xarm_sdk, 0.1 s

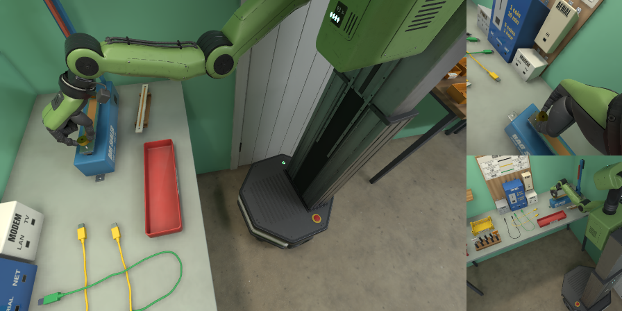R 729 -105 943, 1 -4 -100, 99 17 0, 9, tips 15 29 124, 16 63 125, 6 44 64, -10 42 57. Base. Camera 514 355 1419, -23 -50 -84, -93 36 4
arm.set_servo_cartesian([728.7, -105.0, 942.7, 179.9, 2.1, 99.8])
arm.set_gripper_position(83)
arm.move_thumb(14.8, 29.2, 124.1)
arm.move_index(15.7, 63.5, 125.1)
arm.move_middle(6.4, 43.8, 64.2)
arm.move_ring(-10.0, 41.6, 57.2)
base.move(0.0, 0.0, 0.0)

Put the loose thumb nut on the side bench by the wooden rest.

arm.set_servo_cartesian([711.6, -113.5, 944.6, 180.1, 1.6, 98.5])
arm.set_gripper_position(0)
arm.move_thumb(16.2, 42.8, 119.9)
arm.move_index(17.5, 50.5, 121.1)
arm.move_middle(6.4, 44.7, 62.8)
arm.move_ring(-10.0, 42.1, 56.1)
base.move(0.1, 0.0, 0.0)
